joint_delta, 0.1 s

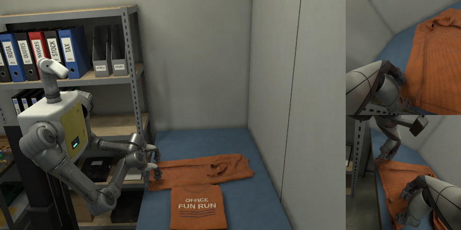R joints 30 -1 -79 88 3 -65 46, 405 237 50, 0 0 -100, 67 75 0, 41, tips 14 22 134, 25 79 135, 6 79 135, -11 80 131. L joints -20 27 -13 118 -13 -76 68, 385 439 50, 0 1 -100, -69 -73 0, 41, tips 14 -22 134, 25 -79 135, 7 -80 135, -11 -80 131. Torso joints 862. Base. Camera 736 -1157 1077, -11 91 -40, 99 9 -7

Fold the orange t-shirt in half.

R501499492498479482545499t500500500i500500500m500500500 L495512503501517521490500t499500500i500500499m500500500r500500500 B500500500
